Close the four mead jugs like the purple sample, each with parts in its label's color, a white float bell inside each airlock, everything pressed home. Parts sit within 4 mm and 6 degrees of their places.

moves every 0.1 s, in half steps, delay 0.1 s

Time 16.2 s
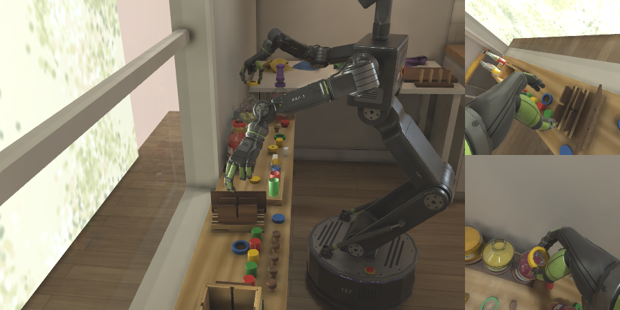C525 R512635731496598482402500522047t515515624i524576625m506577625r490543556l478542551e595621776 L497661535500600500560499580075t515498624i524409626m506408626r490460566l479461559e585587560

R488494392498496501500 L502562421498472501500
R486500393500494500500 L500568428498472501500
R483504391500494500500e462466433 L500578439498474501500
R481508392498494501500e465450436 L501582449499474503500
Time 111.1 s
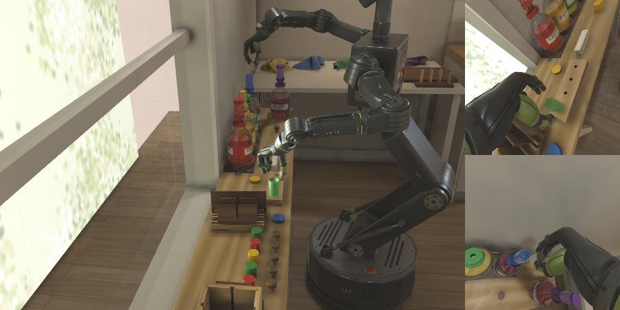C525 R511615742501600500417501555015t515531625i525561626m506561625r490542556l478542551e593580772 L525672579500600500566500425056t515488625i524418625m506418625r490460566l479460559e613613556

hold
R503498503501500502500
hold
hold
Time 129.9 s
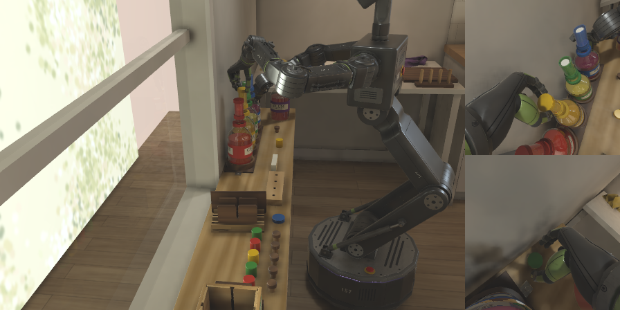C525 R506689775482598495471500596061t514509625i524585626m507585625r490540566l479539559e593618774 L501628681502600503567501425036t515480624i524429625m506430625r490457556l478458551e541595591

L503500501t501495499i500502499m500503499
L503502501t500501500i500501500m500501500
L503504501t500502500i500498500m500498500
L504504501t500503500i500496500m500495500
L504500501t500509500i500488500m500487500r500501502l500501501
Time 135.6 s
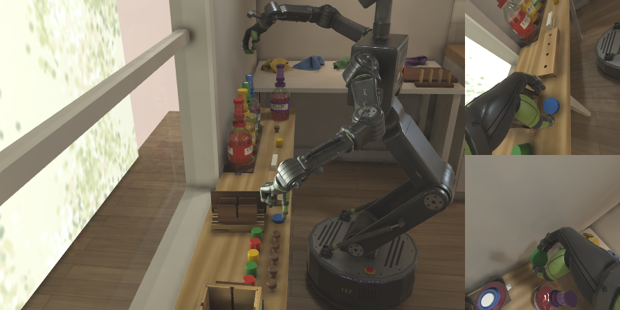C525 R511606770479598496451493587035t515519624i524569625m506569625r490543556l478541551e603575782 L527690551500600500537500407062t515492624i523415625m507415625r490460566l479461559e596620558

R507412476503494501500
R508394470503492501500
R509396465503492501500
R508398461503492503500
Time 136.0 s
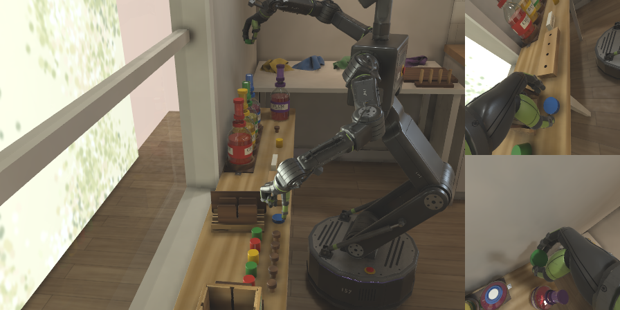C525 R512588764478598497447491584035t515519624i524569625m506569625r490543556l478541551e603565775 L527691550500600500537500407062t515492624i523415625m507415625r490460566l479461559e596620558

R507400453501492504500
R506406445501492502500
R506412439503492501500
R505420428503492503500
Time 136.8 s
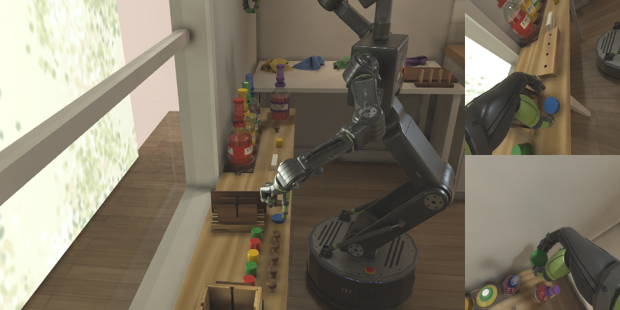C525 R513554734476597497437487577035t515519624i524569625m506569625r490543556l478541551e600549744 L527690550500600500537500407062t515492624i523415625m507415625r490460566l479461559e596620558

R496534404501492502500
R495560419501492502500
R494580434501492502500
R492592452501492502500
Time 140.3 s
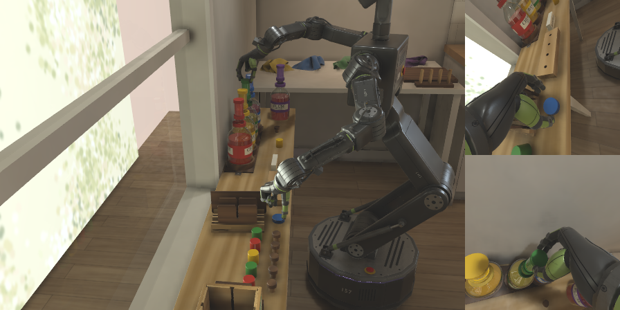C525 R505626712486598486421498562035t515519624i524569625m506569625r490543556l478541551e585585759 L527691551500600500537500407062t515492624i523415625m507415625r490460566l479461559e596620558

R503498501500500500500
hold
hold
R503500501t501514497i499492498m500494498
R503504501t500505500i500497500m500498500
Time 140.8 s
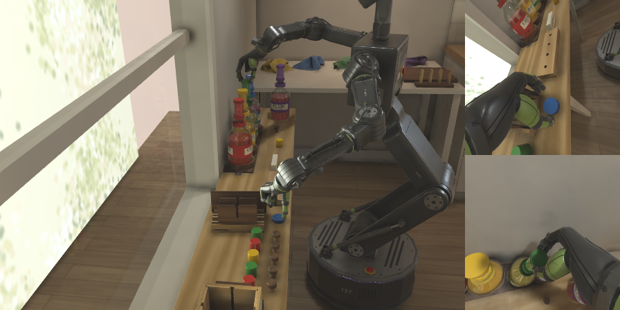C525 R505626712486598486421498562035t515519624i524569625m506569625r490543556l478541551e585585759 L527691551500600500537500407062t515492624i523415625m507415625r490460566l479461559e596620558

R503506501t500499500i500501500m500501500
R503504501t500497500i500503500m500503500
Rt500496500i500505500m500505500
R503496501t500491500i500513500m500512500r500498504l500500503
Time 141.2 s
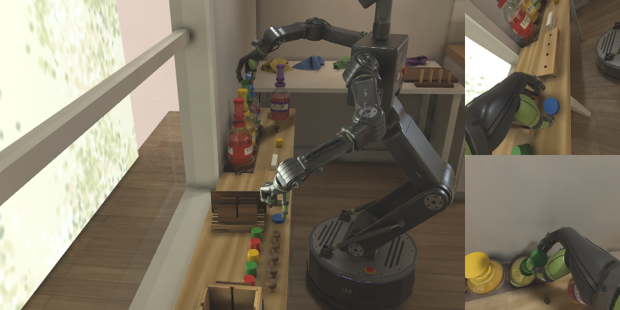C525 R505627711486598486421498562040t515516625i524572626m506572625r490543556l478541551e585585759 L527691551500600500537500407062t515492624i523415625m507415625r490460566l479461559e596620558

R501490502t500495500i500510500m500509500r500499504l500499503
R501486502t500498500r500498507l501498506
R503474501503500497500i500500499l500499503
R505466496508500493500r500499505l500500503
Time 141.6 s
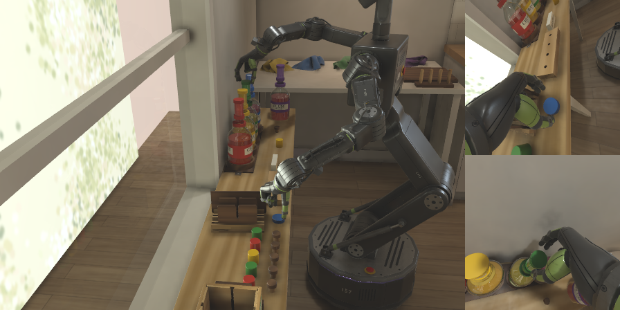C525 R505625712487598486421498562056t515511625i524582626m506582625r490541562l479540556e585584758 L527691551500600500537500407062t515492624i523415625m507415625r490460566l479461559e596620558

R524474479513500489500r500500502l500500502
R541490467516500486500r500500502
R535502473514500487500
R520510485511500488500l500500501
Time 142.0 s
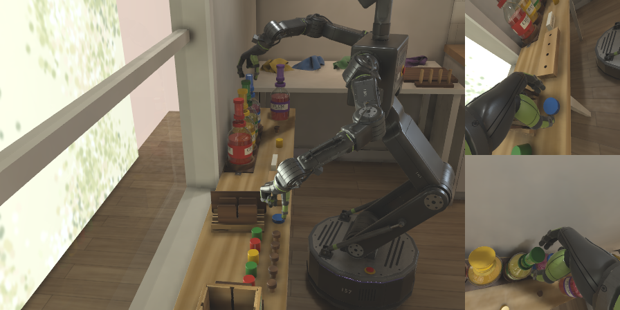C525 R510621707496600496421499562055t515511625i524581625m506582625r490540566l478540558e584579750 L527691551500600500537500407062t515492624i523415625m507415625r490460566l479461559e596620558

R508520497506500494500
R503528501
R503538503
R504552501i500501501 L503498501
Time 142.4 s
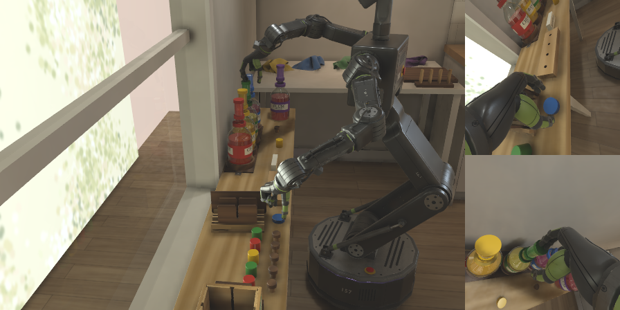C525 R511624706498600500421498562055t515511625i524581625m506581624r490540566l478540559e583580749 L527690551500600500537500407062t515492624i523415625m507415625r490460566l479461559e597620558

R504554499498500494500m500502502
hold
Rm500501503
R493504505499500498500i499501502m500502503 L495500504
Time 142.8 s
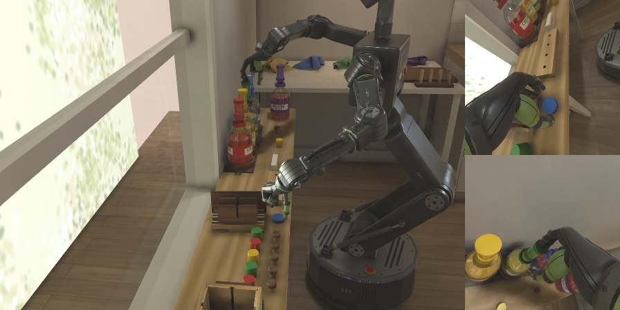C525 R512625706494600503422493562055t515511625i524582624m506581623r490540566l478540559e583581749 L528690551500600500537500407062t515492624i523415625m507415625r490460566l479461559e596620558

Ri499502502
Rm500504503
Ri500500499m500503501
hold
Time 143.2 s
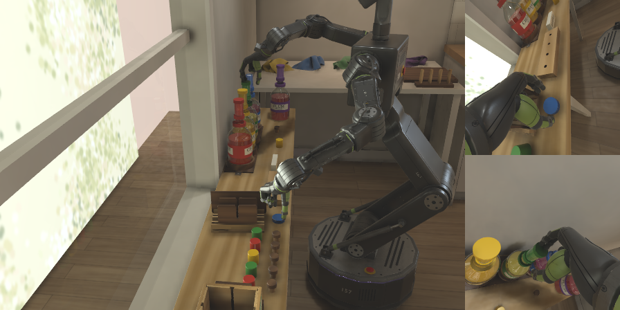C525 R510625706493600504422492562056t515511625i523583626m506581625r490540566l478540559e584580749 L527691551500600500537500407062t515492624i523415625m507415625r490460566l479461559e596620558

R503506501m500503501
R501504502
R501500502
R501500502
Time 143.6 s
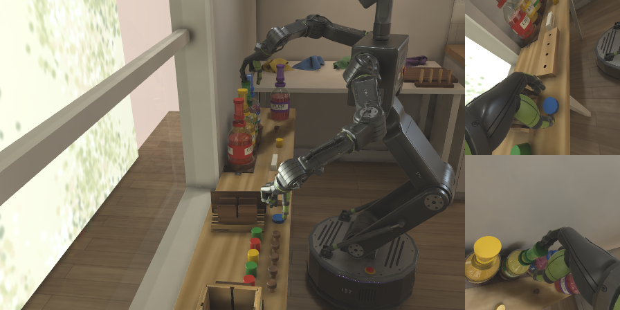C525 R511625706494600503422493562057t515511625i523583625m506583626r490540566l478540559e584580748 L527691551500600500537500407062t515492624i523415625m507415625r490460566l479461559e597620558

R501490502 L501500502t500495500i501505500m500505500
R501454502 L503516501
R507420508m500500499 L502530499t500495500i500505500m500505500
R540420522m500499499 L502528499t500496500i500505500m500505500
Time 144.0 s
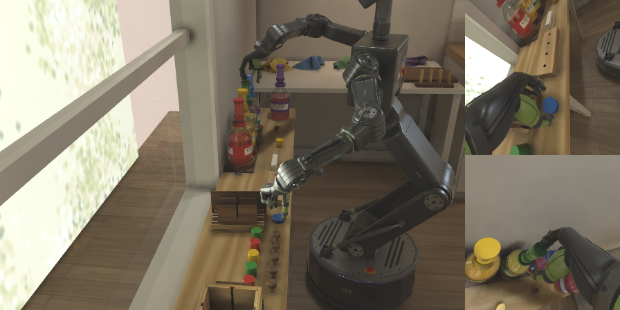C525 R511618706495600502422494562057t515511625i523583625m506584627r490540566l478540559e585575748 L527694551500600500537500407053t515488624i524420625m507420625r490460566l479461559e595622558

R571442539497500499500e532456556 L503518501t500496500i500505500m500505500
R588462552e544454571 L503506503t500496500i500505500m500505500
R593478554499500496500m500499500 Lt500496500i500505500m500505500
R593492554 Lt500496500i500505500m500505500
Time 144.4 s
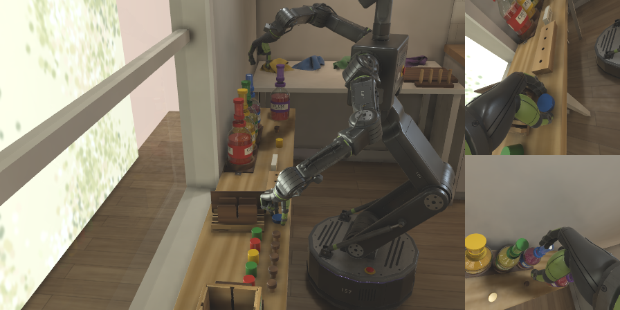C525 R526607714495600501422495562057t515511625i523583625m506583626r490540566l478540559e594567763 L527697550500600500537500407044t515484624i524426625m507426625r490460566l479461559e594623559

R592500552499500496500 L501500502t500496500i500505500m500505500
R594506552498500494500 Lt500495500i500505500m500505500
R592512552e559488564 Lt500499500i500505500m500499500
R592518552499500496500e565482560 Lt500498500i500501500m500501500
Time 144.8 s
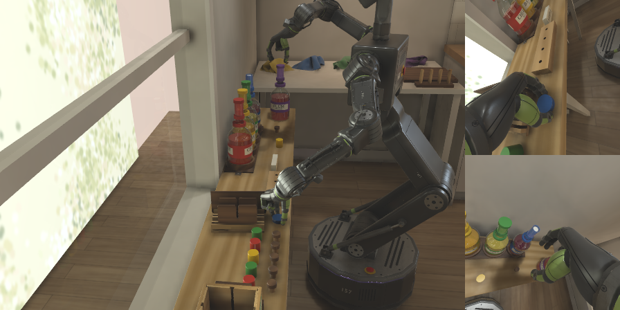C525 R546608725497600500421498562057t515511625i523583625m506583626r490540566l478540559e606565779 L527697550500600500537500407037t515483625i524431625m507430626r490460566l479461559e594623559

R592522552499500496500e565494560 L503494501t500491498i499502499m500504498r500500499l500500499
R590526551498500494500 L503474501t501484497i499506498m499508497r500500497l500500497
R585530549 L506450506t501481496i499508498m499509497l501500497
R571528541 L524430527503498501500r500500497
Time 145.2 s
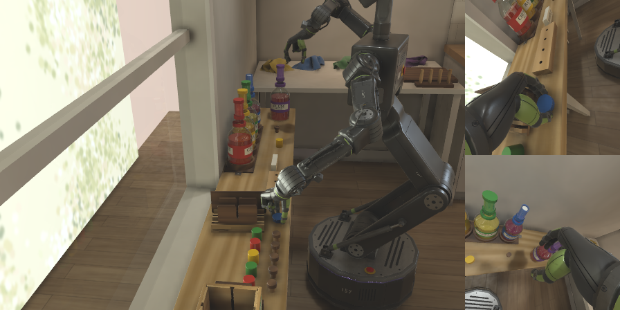C525 R566613736499600499421500562057t515511625i523583625m506583626r490540566l478540559e621566792 L527694550500600500537500407035t515481624i524432625m506431625r490460563l478461557e596620558

R550522529499500498500 L541422549503496501500i499509498r500500497l501499498
R527512516 L536422566503494501500l501499498
L521428579503494501500r500500497l500500498
L510434590504494501500l500500498
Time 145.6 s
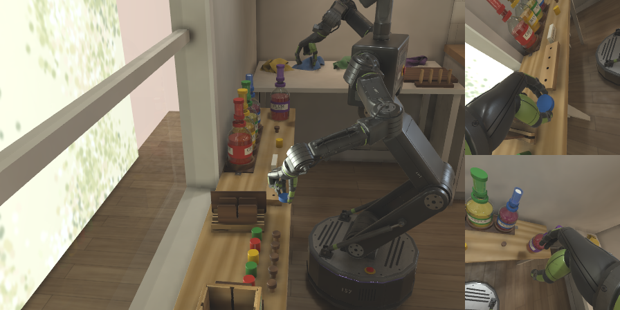C525 R575617741499600499421500562057t515511625i523583625m506583626r490540566l478540559e626569796 L534680560499600501539501408035t515481624i524432625m506431625r490460561l479460555e610617556

R498500501499500498500 L503438592504496501500r500499497l500500498
L500440596504496501500e520494502
L498442598504496501500l500499498
L496446597503494503500
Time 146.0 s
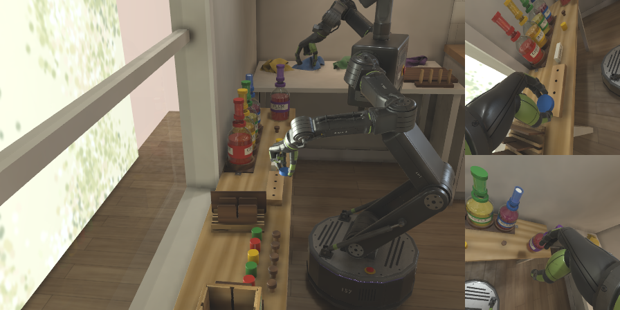C525 R575617740500600499421501562057t515511625i523583625m506583626r490540566l478540559e626569796 L535665582498600503543504410035t515481624i524432625m506431625r490459557l479460552e618613557

L494448597503494503500r500499499l500499499
L492450598504496501500
L491454590504496501500
L494474555r499499499l500499500
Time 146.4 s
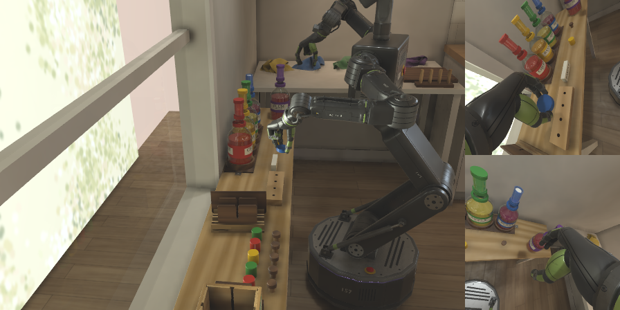C525 R575617740500600499421501562057t515511625i523583625m506583626r490540566l478540559e626569796 L534654603496600505546506412035t515481624i524432625m506431625r490458556l478459551e615609556

hold
hold
L502498499
hold
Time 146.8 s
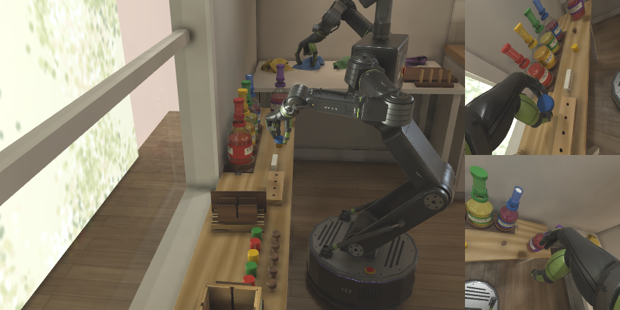C525 R575617740500600499421501562057t515511625i523583625m506583626r490540566l478540559e626569796 L534652608496600506547507412035t515481624i524432625m506431625r489457556l478458551e615609556

hold
R499500504
R499500503
hold
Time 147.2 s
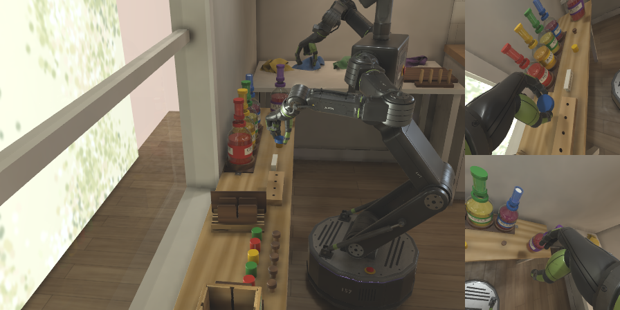C525 R575617741500600499421501562057t515511625i523583625m506583626r490540566l478540559e626569796 L534652608496600506547507412035t515481624i524432625m506431625r489457556l478458551e615609556

hold
L499494509e494506500
L494478544500498500500e480498497
L490462582503496501500e459492497
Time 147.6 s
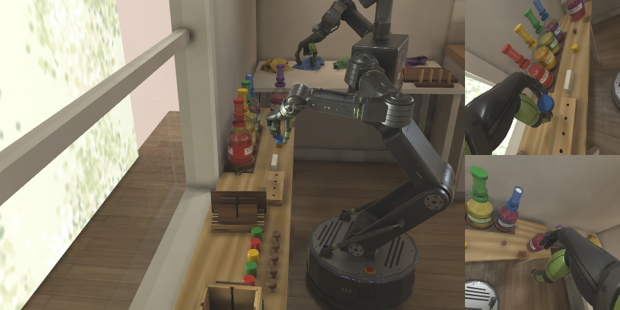C525 R575617740500600499421501562057t515511625i523583625m506583626r490540566l478540559e626569796 L533650611496600506548508413035t515481624i524432625m506431625r489457556l478458551e613609555

L488456599503494501500e444484496
L483456603503494501500e429482497
L486460605503496501500e415486504
L485456603503496501500e408484509
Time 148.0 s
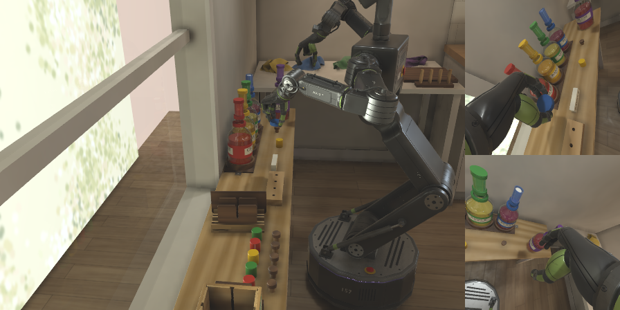C525 R575617741500600499421501562057t515511625i523583625m506583626r490540566l478540559e626569796 L530641633494600508551509415035t515481624i524432625m506431625r489457556l478458551e597605556

L485458603503494501500e397486521
L485462603503494501500
L483464603503494503500
L483464603503494501500
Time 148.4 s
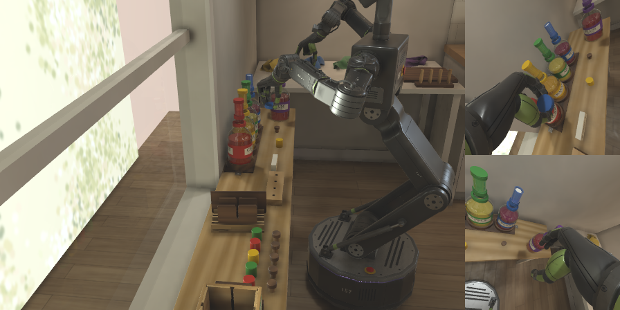C525 R574617740500600499421501562057t515511625i523583625m506583626r490540566l478540559e625569796 L527633656492599509554512417035t515481624i524432625m506431625r489457556l478458551e573601563

L485466603503494501500
L483466603503494503500
L483468603503494503500
L481470604503494503500
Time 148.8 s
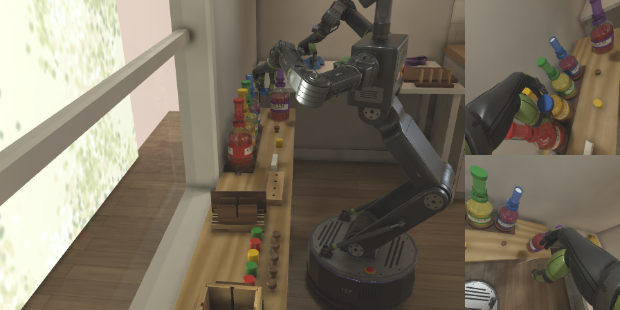C525 R574617741500600499421501562057t515511625i523583625m506583626r490540566l478540559e625569796 L523626679491599511558514420035t515481624i524432625m506431625r489457556l478458551e550597579

L482474606503496501500
L484476605503496501500e436476595
L484478605503494503500e446474599
L481482604503494503500e455478602
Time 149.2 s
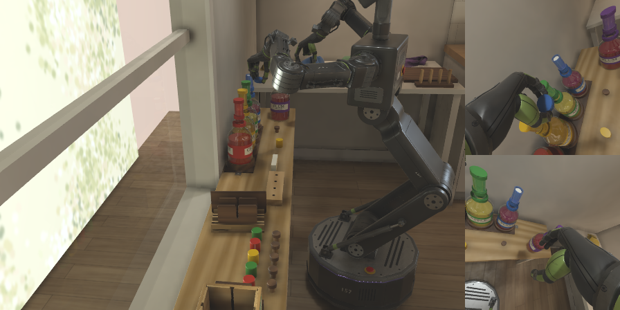C525 R574618741500600499421501562057t515511625i523583625m506583626r490540566l478540559e625569796 L519622699490599512560516422035t515481624i524432625m506431625r489457556l478458551e538593595

L480486607503494503500e463482606
L479492605503494503500e472488601
L479498605503496503500e479496603
L480506600503496503500i498510498m501508498r500499500e486500600
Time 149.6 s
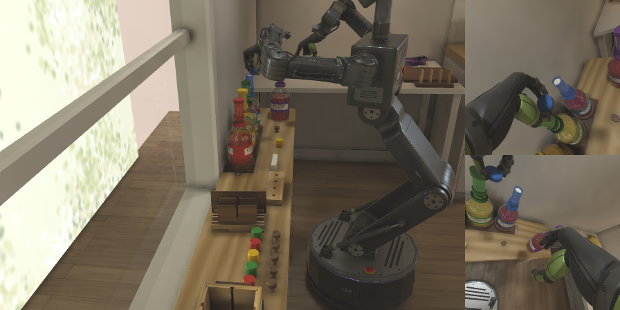C525 R574617741500600499421501562057t515511625i523583625m506583626r490540566l478540559e625568796 L514619726488598514563518425035t515481624i524432625m506431625r489457556l478458551e529589624

L485514584503496503500e493504583
L489514559503496503500
L493508530
hold
